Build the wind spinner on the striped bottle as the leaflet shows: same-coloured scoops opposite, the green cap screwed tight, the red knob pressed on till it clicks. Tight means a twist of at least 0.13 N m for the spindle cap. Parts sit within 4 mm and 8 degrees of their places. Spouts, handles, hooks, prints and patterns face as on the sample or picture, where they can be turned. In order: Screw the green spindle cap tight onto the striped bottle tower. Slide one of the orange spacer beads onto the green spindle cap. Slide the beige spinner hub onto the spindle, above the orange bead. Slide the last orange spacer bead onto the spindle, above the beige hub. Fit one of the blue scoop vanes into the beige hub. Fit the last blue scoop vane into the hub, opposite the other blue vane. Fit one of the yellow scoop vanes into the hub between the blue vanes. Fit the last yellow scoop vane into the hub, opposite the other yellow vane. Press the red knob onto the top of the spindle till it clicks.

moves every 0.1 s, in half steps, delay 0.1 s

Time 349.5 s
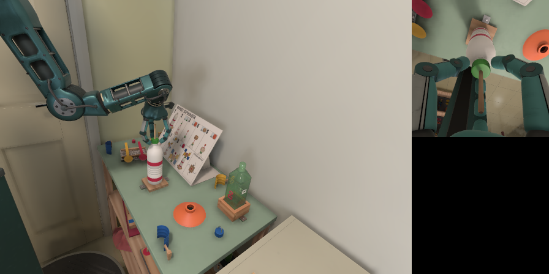C525 R460589424500600500545500411038t500473652i524514652m477513652e407548389

R500502500
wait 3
Rt500504500i496498500m504498500
R499500502500502500500
R499500502500506500500t500504500i496498500m504498500
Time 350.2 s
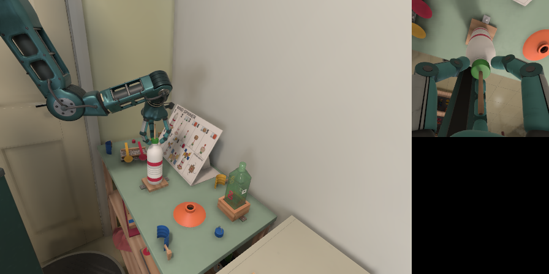C525 R460589424500600500545500411034t500475652i522513652m478512652e407548389

R500500500500516500500t500504500i496498500m504498500
R500500500500542500500t500504500i499500500m504498500
R498500499500568500500t500501500m501499500
R498500499500588500500t500506498i491495496m508495496
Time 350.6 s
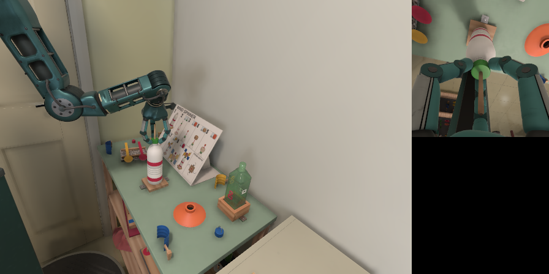C525 R460589425500600500526500403027t500479652i520512653m482511653e403549388

R498500499500596500500t500513494i481489490m517490490
R498500499500600500500t500519490i475486485m523487485
R498500499500600500500m522488487
R498500499499596497500
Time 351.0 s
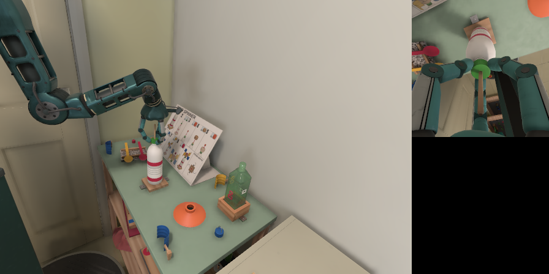C525 R460589425499600500459500409024t500480652i518511652m484509651e393551386

R498500499499582497500
R498498499499550497500
R498498499500520500500
hold
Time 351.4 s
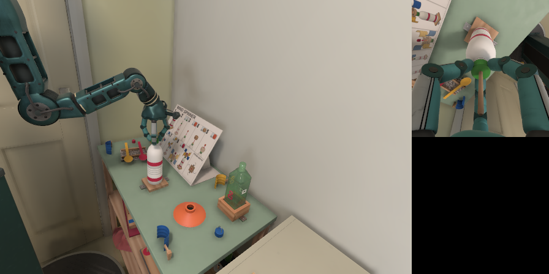C525 R460589425500600501421501438023t500480652i518511652m484509651e389552385

hold
Rt500513494i482489490m516491491
Rt500505498i494496497m506497497
R498498499500496500500t500499500i501500500m499500500
R498498499500488500500t500499500
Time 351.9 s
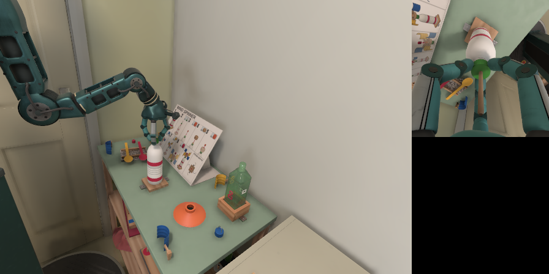C525 R460589425500600500421500439025t500479652i519511652m483510651e390552385

R498500499500462500500t500499500i501501500m499501500
R498500499499432502500t500499500i502501500m498501500
R501500498500410500500t500497500i503502500m497502500
R501500498500400500500t500497499i502501500
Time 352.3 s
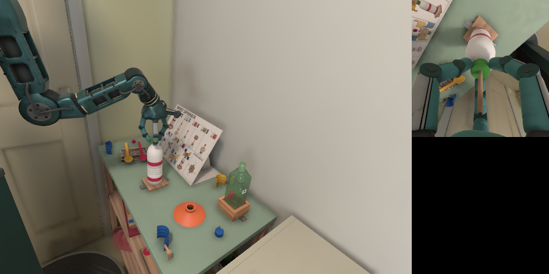C525 R460589425500600500446500416030t500476652i521512652m481511652e393551386

R503500499500396500500
R502498501500396500500t500499500m498501500
R502498501502402501500i501500500m498501501
R502500501502414501500t500499501m498501501
